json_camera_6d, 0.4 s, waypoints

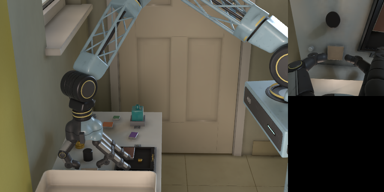R -176 224 1386, 5 91 41, 100 -6 1, 50, tips 0 -38 159, 30 122 159, 0 35 161, -30 122 159. Camera 796, -1 -91 -40
{"arm": {"position": [-0.176, 0.224, 1.386], "rotation": [-0.028, -0.407, 0.913, 0.998, -0.056, 0.006], "gripper": 0.050, "thumb": [0.000, -0.038, 0.159], "index": [0.030, 0.122, 0.159], "middle": [0.000, 0.035, 0.161], "ring": [-0.030, 0.122, 0.159]}}

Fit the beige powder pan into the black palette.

{"arm": {"position": [-0.176, 0.227, 1.386], "rotation": [-0.019, -0.406, 0.914, 0.999, -0.050, -0.001], "gripper": 0.053, "thumb": [0.000, -0.040, 0.163], "index": [0.030, 0.126, 0.155], "middle": [0.000, 0.038, 0.166], "ring": [-0.030, 0.125, 0.156]}}
